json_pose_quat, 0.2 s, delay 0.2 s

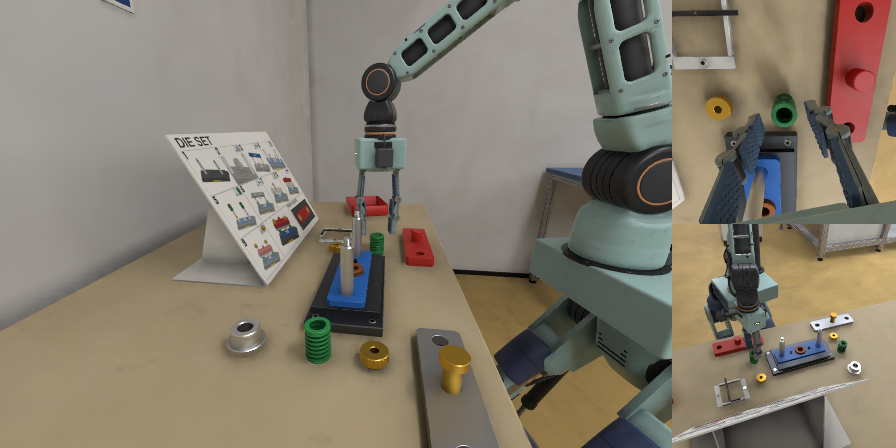R 431 -155 70, 0 0 -100, -100 -1 0, 52. Base. Camera 565 467 272, -7 -95 -30, -100 7 -1
{"arm": {"position": [0.431, -0.155, 0.070], "rotation": [0.000, -0.712, 0.702, -0.001], "gripper": 0.052}, "base": [0.000, 0.000, 0.000]}

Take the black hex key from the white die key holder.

{"arm": {"position": [0.459, -0.195, 0.091], "rotation": [-0.019, -0.534, 0.845, 0.017], "gripper": 0.018}}
